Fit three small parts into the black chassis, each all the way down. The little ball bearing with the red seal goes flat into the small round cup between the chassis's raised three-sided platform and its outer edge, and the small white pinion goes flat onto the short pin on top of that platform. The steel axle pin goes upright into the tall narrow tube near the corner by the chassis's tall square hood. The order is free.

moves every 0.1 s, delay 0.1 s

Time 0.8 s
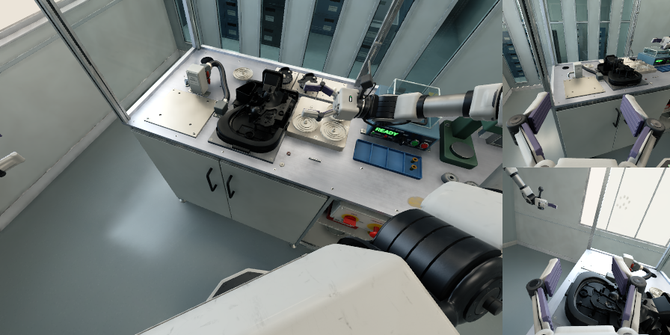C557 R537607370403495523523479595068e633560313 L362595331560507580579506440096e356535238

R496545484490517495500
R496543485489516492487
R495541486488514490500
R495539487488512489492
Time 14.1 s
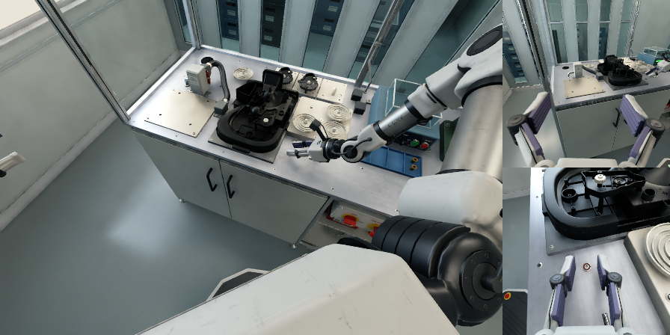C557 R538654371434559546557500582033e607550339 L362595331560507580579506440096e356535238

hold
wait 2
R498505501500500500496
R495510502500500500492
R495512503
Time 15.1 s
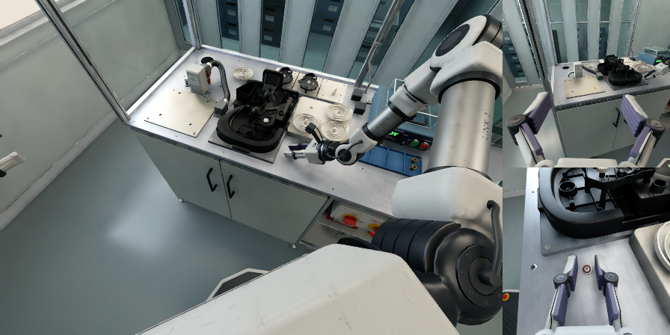C557 R536659372434559546557500582025e597552345 L362595331560507580579505440096e356535238

R501500499
hold
hold
R501499499500500500476
hold
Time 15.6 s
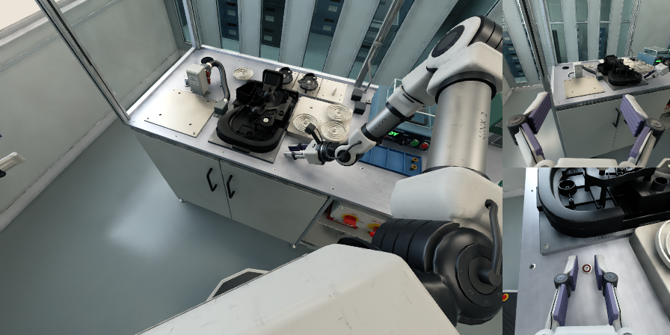C557 R536659372434559546557500582020e597553345 L362595331560507580579506440096e356535238

hold
hold
R500494501
R500485504
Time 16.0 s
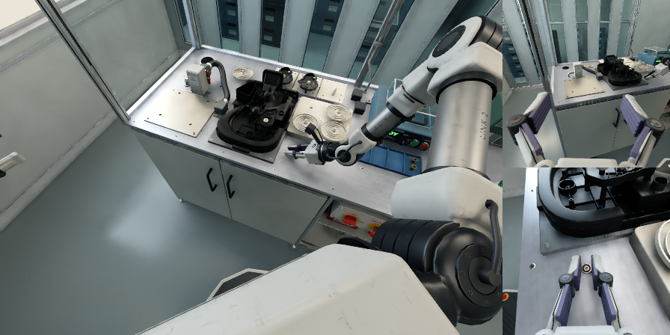C557 R536659372434559546557500582015e597552345 L362595331560507580579506440096e356535238

R500475513499499501500
R500469524497497501500
R499468535497496500500
R498469544497497499500
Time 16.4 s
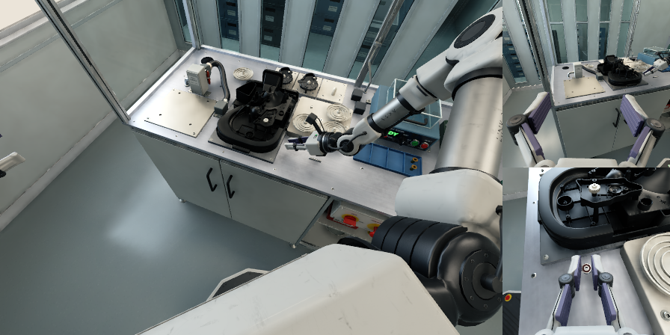C557 R535648381432560542554503584015e601544340 L362595331560507580579506440096e356535238

R497473548497499497500
R496478548497500495500
R495484542499502494500
R494490535500503495500
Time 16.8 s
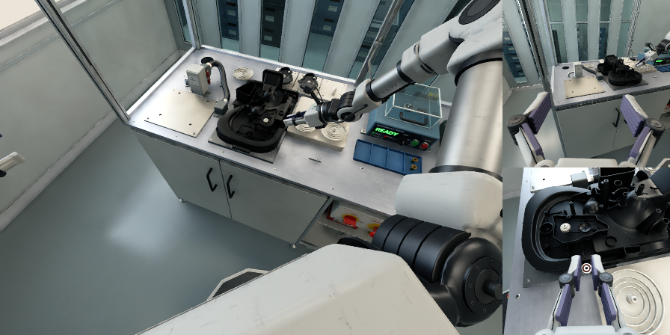C557 R534640398434565538553504585015e590536343 L362595331560507580579505440096e356535238

R495496525501504496500
R495501516501503497500
R497503508
hold
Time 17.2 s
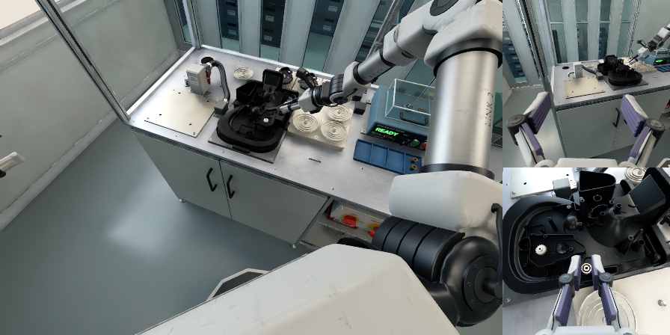C557 R532639408440569541556500583015e582535346 L362595330560507580580506440096e356535238

R500500499
hold
hold
hold
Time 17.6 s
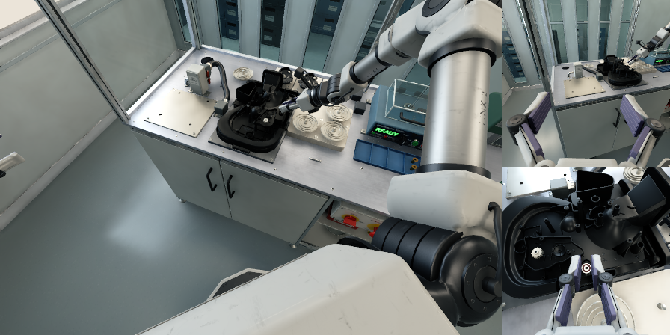C557 R532639409440568541557500582015e581536346 L362595330560507580579506440096e356535238

hold
R498503501
R496507503
R496507502
R497505501
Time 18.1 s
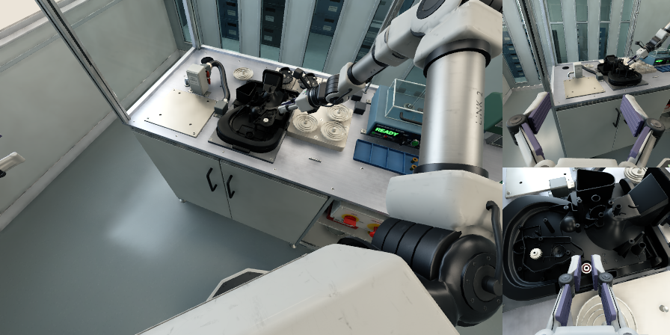C557 R530641410440569541557500583015e578537348 L362595330560507580579506440096e356535238

R499503500
R500502499
R501501499502500502500
R501501499504500505500
